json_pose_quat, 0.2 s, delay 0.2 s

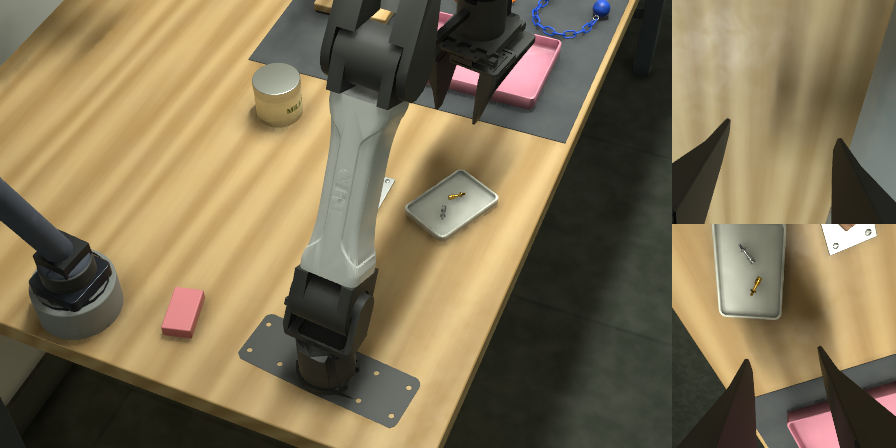R 392 -292 114, -4 -1 -100, 8 100 -1, 48. L 393 295 111, 2 -2 -100, 1 100 -2, 75. Camera -511 -702 1029, 55 36 -75, 50 -86 -5
{"right": {"position": [0.392, -0.292, 0.114], "rotation": [0.020, -0.039, -0.999, 0.003], "gripper": 0.048}, "left": {"position": [0.393, 0.295, 0.111], "rotation": [0.010, 0.006, 1.000, -0.010], "gripper": 0.075}}

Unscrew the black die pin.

{"right": {"position": [0.347, -0.250, 0.112], "rotation": [0.007, -0.155, -0.988, 0.004], "gripper": 0.021}}
